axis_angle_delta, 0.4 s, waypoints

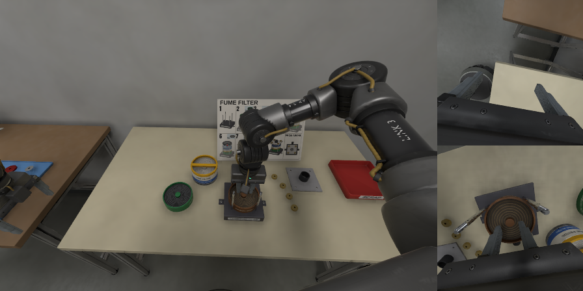R 450 -197 952, 0 0 -100, 27 96 0, 36. L 501 470 1012, 0 0 -100, 96 -28 0, 110. Base. Camera 130 -19 1520, 70 -17 -69, -24 -97 0

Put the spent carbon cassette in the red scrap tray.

right position: 0.0 0.0 -2.9; rotation: -1.00 0.08 -0.01 0.5
left position: 0.0 0.0 0.0
base: 0.0 0.0 0.0
